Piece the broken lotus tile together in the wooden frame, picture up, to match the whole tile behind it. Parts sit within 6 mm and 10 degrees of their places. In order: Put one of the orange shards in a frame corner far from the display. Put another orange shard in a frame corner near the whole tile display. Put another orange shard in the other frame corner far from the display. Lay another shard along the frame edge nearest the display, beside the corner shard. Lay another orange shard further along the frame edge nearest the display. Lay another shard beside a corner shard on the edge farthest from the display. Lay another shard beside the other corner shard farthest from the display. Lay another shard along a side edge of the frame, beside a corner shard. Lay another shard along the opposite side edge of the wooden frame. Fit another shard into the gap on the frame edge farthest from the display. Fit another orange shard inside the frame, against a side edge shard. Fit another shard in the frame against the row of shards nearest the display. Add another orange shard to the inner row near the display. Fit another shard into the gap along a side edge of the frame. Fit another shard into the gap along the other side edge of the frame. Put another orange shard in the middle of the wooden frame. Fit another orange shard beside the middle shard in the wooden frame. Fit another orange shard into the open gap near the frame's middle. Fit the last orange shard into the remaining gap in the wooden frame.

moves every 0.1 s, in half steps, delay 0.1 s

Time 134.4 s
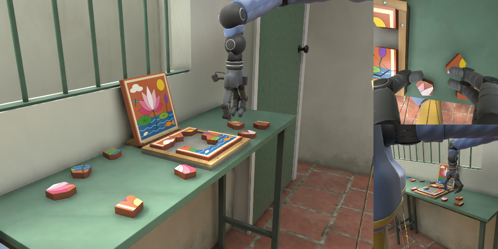C517 R541585551500600499553501585053t500462662i515538664m485538664e604469632

R522512538502522501500
R513506521502512501500
R506502507
hold
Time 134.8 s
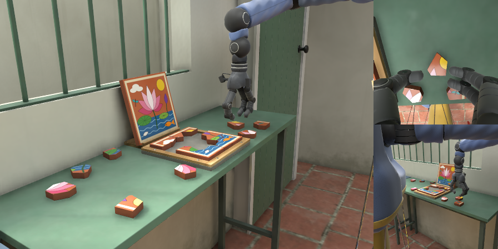C517 R546588560500600500567500575053t500462662i515538664m485538664e616471635

hold
hold
hold
R503512497
R504528495502502501500
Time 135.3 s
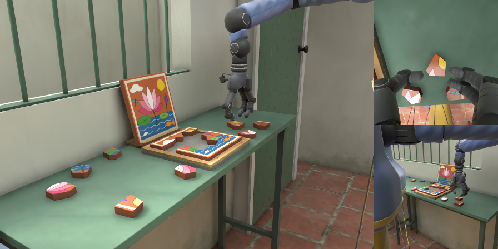C517 R547589561500600500567500574053t500462662i515538664m485538664e616471635

R503532497
R501526498
R503514499
hold
